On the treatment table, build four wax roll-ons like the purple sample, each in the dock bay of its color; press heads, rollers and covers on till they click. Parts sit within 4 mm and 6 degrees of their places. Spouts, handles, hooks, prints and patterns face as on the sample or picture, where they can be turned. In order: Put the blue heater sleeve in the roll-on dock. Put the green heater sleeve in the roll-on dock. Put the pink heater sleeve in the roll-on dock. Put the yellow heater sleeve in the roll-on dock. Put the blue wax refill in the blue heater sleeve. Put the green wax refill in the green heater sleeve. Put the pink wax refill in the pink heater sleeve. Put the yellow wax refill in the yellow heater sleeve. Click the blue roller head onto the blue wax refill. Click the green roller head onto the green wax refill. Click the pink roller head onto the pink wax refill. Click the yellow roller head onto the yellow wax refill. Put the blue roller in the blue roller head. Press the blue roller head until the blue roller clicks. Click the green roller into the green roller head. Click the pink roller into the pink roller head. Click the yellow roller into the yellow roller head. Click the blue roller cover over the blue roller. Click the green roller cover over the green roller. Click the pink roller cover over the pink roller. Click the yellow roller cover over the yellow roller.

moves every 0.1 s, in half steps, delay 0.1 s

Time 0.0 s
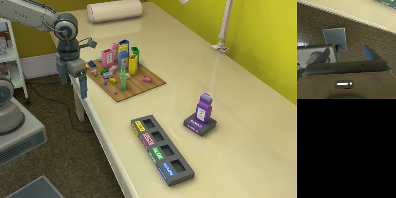C536 R440656467500600500571500430110e357571456

hold
B504500500
B516500500
B532500500
B546500500
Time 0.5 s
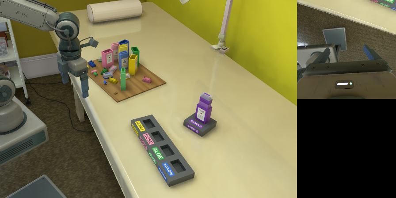C536 R442656470500600500571500430110e358571458

B556500500
B560500499
B559500499
B553500499
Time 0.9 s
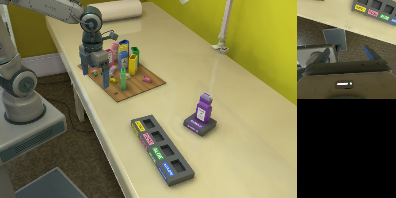C536 R459656486500600500571500430110e373571473

B543500500
B528500500
B512500500
hold
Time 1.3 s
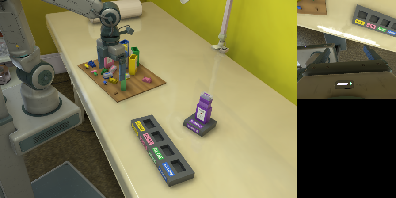C536 R470656498500600500571500430110e386571486

hold
hold
hold
hold
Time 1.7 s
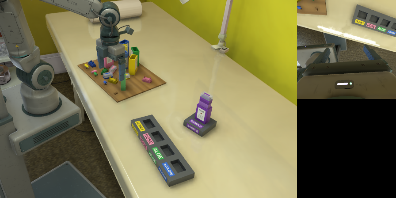C536 R470656497500600500571500430110e386571486

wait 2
R507496505
R517488510496500498500
R528478521494502497500
R540470532491502495500
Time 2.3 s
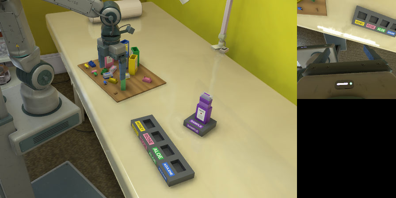C536 R471655498500600499571499430110e388570488

R549464545491502493500
R559458560489502491500
R565454577489500489500
R569454597489500489500
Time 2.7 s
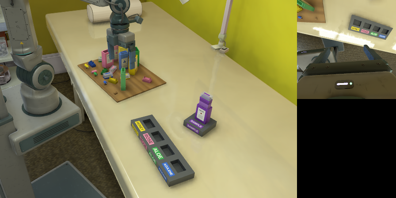C536 R479649505504600493570493429110e394569496

R569456617489498489500
R565462638491496489500
R557470657493496489500
R549482674495494489500e555522597
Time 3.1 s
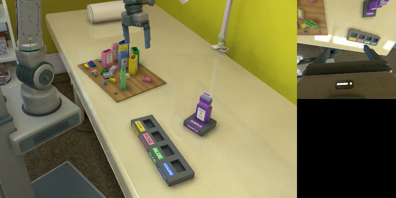C536 R495639530512598484570480431110e404569513

R537494689497492490500e555530599
R523508697499492492500e553538601
R506522703502492496500e547546603
R488534704506490499500e545554602
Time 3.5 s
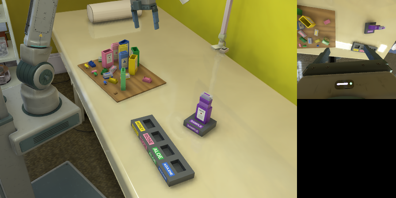C536 R503637568519596482571474435110e416575534

R473546700508490501500e539560598
R460554689508492503500e534564593
R449560677509494507500e530568587
R441562661509494509500e525570580
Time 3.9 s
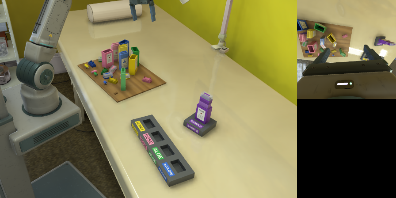C536 R499646609519597487575477439110e424588555

R435564644511494511500e518572572
R433562624511496513500e513568563
R435558606509498513500e510566555
R439552589507500513500e509560547
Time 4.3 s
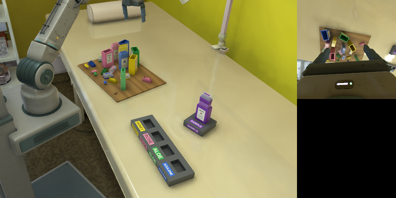C536 R486659640512599494579487440110e429603571

R446546574507500511500e506554540
R454538559507500509500e503544530
R463530544505500510500e503538524
R473522531503500508500e502530518
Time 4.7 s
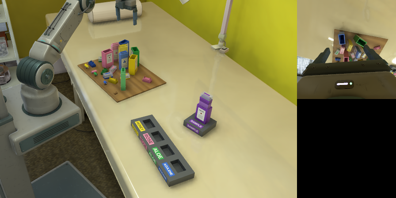C536 R474669656504600498579496439110e430614580

R484514518503500506500
R493506507
R498500500
R500500500
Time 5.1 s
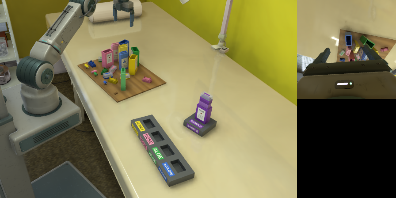C536 R470672661500600500579500439110e430619582

hold
R500500500500500500460
R500488498500500500460
R502470496500500500460
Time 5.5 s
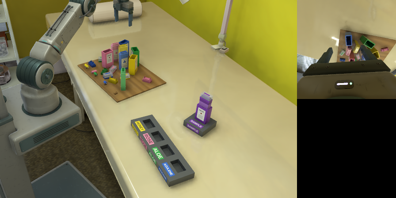C536 R470672661500600500579500439077e430619582

R503490492500500500480
R504542485
R502586486
R503598488
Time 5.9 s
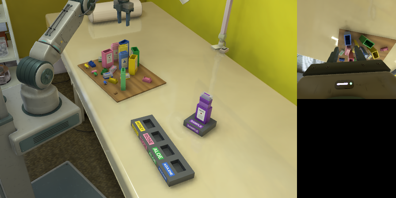C536 R471675659500600500579500439050e430616581

R501586492
R502566496
R500538498
R500516500
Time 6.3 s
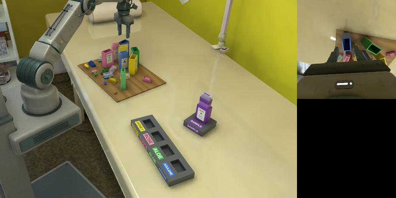C536 R471691657500600500579500439050e431616581

hold
hold
R500520500
R500540500
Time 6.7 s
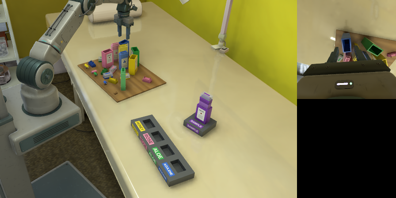C536 R471692657500600500579500439050e431616581

R500554500
R500548500
R500534498
R502520500
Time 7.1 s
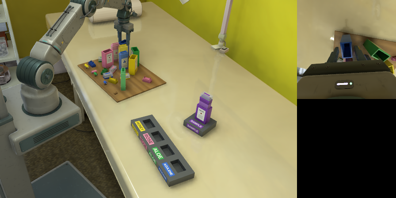C536 R471703657500600500579500439050e431619582

hold
R500502500
hold
R500498500500500498481
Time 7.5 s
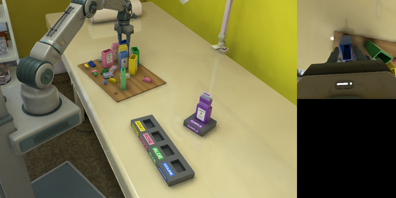C536 R471704657500600500579500439050e432620583

hold
hold
hold
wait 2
R500476498
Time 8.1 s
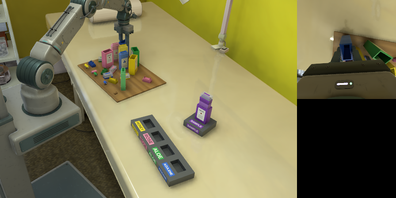C536 R471704657500600500579500439034e431620583

R500448498
R500414500
R500394500
R500384498
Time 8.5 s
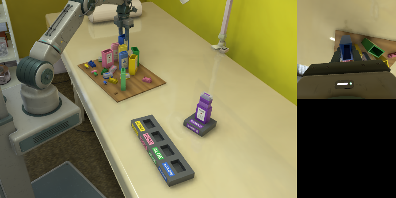C536 R471692657501600500579500439034e431617581

R501384490500502502500
R509394469500506502500
R516408444500512500500
R525434417500516500500
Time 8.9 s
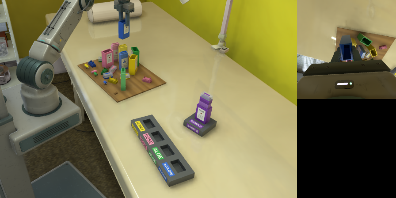C536 R472669653500600500578500437034e430610577

R531458400500520500500
R534482390500524500500
R534492388500530500500
R532500388498532500500
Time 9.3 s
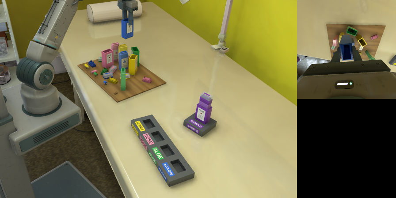C536 R478662633500600500567500426034e428594563

R534502388498532500500
R534504388500532500500
R534502388500532500500
R534502388500532500500
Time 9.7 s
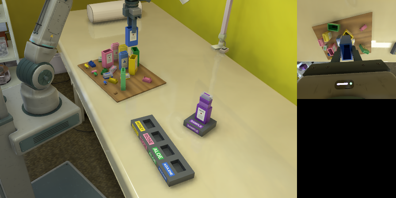C536 R485662609500600500548500412034e425584549

R534504388498532500500
R532504388500532500500
R532506388500532502500
R534506388500532500500
